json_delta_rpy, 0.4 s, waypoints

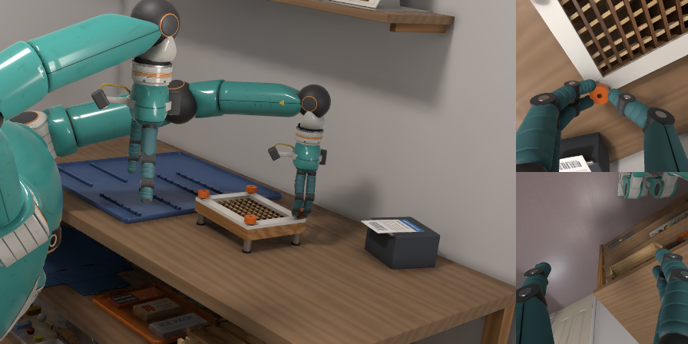R 292 -329 270, 0 0 -100, 0 100 0, 126, tips 0 -75 146, 12 74 147, -12 74 147. L 677 137 84, 0 0 -100, 13 99 0, 15, tips 0 16 144, 12 -15 146, -12 -17 146. Base. Camera 177 -1576 637, 22 94 -26, 97 -20 11

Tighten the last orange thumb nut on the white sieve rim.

{"right": {"position": {"x": 0.0, "y": 0.0, "z": -0.1}}, "left": {"position": {"x": 2.1, "y": -0.8, "z": 0.6}, "rotation": {"roll": -0.2, "pitch": -0.1, "yaw": -50.8}, "grip": 0.00, "thumb": {"thumb_x": 0.0, "thumb_y": -29.1, "thumb_z": -17.0}, "index": {"index_x": 0.0, "index_y": 24.0, "index_z": -11.0}, "middle": {"middle_x": 0.0, "middle_y": 25.0, "middle_z": -11.0}}, "base": {"forward": -0.2, "left": 0.0, "turn_left": 0.0}}
